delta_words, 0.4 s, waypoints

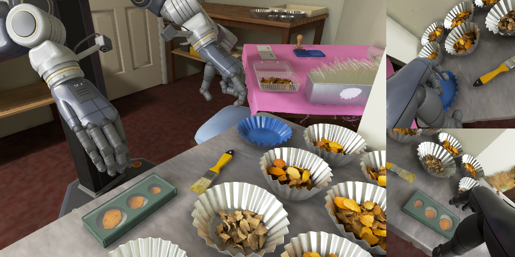R -162 289 408, 1 100 -1, 76 -1 -66, 87, tips 15 -5 124, 21 96 127, 3 99 125, -13 99 122, -28 99 105. L 66 281 599, 0 100 0, -85 0 53, 39, tips 14 -9 115, 15 -84 116, 6 -43 74, -10 -40 66, -21 -39 59. Base. Camera 405, -1 51 86, 100 2 0

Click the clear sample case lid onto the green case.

R left 1 up 2 away 1 tipaway 0 open 1t500500500i500504498m500500500r500500500l500500501 L left 2 up 1 away 1 tipaway 0 close 1t500500499i500500500r500500500l500500500
